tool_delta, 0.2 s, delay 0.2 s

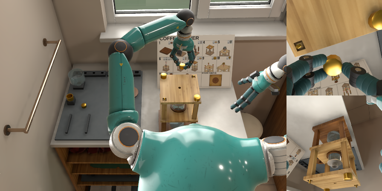R 354 839 764, -51 84 19, -35 0 -94, 126, tips 0 -75 146, 12 74 147, -12 74 147. L 146 843 963, 1 100 -2, -92 2 38, 19, tips 0 18 145, 12 -18 146, -12 -17 146. Base. Camera 1971, -3 74 68, 100 4 0

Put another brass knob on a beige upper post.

R500500500 L509443488499499478485t500489496i500509497m500508497
